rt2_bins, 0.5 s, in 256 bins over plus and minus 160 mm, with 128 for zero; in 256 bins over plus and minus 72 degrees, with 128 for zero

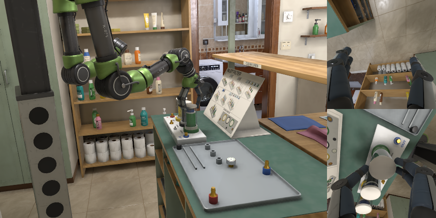R 513 -95 1009, -5 -1 -100, -99 -16 5, 57, tips 0 -38 145, 12 37 147, -12 37 147. L 344 461 1051, 17 10 -98, -78 62 -7, 126, tips 0 75 145, 12 -74 147, -12 -74 147. Base. Camera -161 -1171 1345, 43 86 -26, 89 -46 -5

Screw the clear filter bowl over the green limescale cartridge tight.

0 128 128 128 128 128 101 157 128 132 128 128 124 128 128 124 128 128 128 128 128 128 128 0 128 128 128 128 128 128 128 128 128 128 128 128
